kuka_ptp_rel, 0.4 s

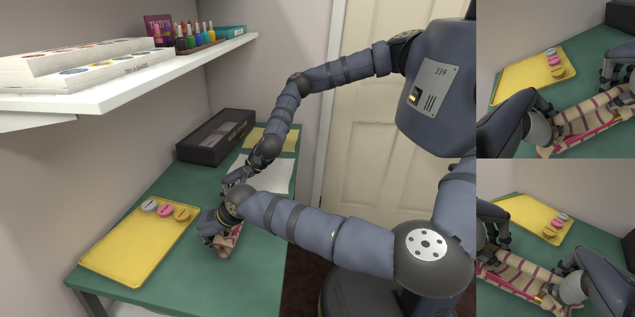R joints 71 18 -101 84 31 -58 108, 604 4 493, 6 29 -96, 97 -23 -1, 4, tips 17 35 124, 21 51 126, 4 57 123, -12 58 122, -28 51 110. L joints 55 33 -70 75 60 -46 33, 630 118 490, -13 -27 -95, -97 23 7, 1, tips 14 -36 123, 20 -50 126, 4 -53 124, -13 -47 122, -28 -49 110. Torso joints 729. Base. Camera 524 623 1021, 8 -86 -50, -100 -6 -6

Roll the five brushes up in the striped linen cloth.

R: PTP_REL {A1 -0.06, A2 0.05, A3 -0.05, A4 0.31, A5 -0.45, A6 -0.24, A7 0.28}
R: GRIP(0.0)
L: PTP_REL {A1 -0.14, A2 0.23, A3 0.01, A4 0.55, A5 -0.60, A6 0.19, A7 0.53}
L: GRIP(0.2)
